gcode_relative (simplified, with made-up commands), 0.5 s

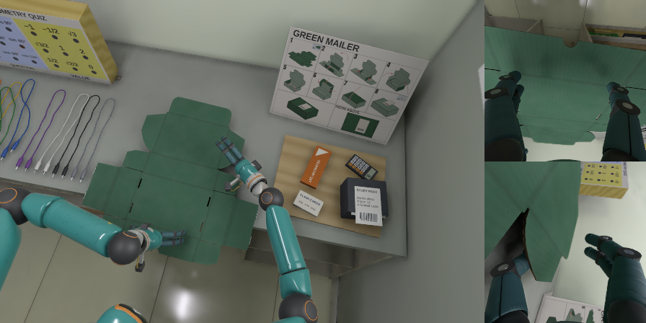R 692 -92 904, 64 74 -21, 1 27 96, 60, tips 0 -39 145, 12 38 146, -12 38 146. L 395 39 864, 37 -1 -93, -5 100 -3, 126, tips 0 75 145, 12 -74 146, -12 -74 146. Base. Camera 229 -230 1855, 41 7 -91, 23 -97 3

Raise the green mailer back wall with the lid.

T1 G91 G1 X0.0 Y0.0 Z0.0 A0.0 B0.0 C0.0 S60.5
T2 G91 G1 X97.5 Y-5.2 Z11.6
